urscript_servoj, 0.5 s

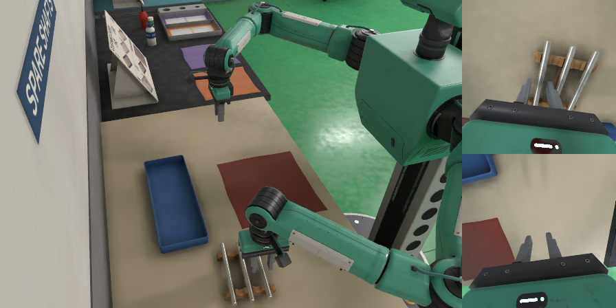R joints 96 51 -93 104 -86 91 -127, 578 -267 109, 0 0 -100, -1 -100 0, 30. L joints 70 47 -69 96 -103 97 -49, 617 279 27, 0 1 -100, 100 -9 0, 32. Torso joints 606. Base. Camera 845 779 847, -22 -73 -65, -96 28 0
servoj([1.6781, 0.8963, -1.6231, 1.8218, -1.5034, 1.5817, -2.2084]) # right
rq_move(185) # right
servoj([1.2288, 0.8135, -1.2130, 1.6722, -1.7994, 1.7017, -0.8575]) # left
rq_move(180) # left
set_torso([0.606])
set_base([0.000, 0.000, 0.0000])

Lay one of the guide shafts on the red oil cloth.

servoj([1.2248, 0.8203, -1.2090, 1.6820, -1.8021, 1.6906, -0.8555]) # left
rq_move(254) # left
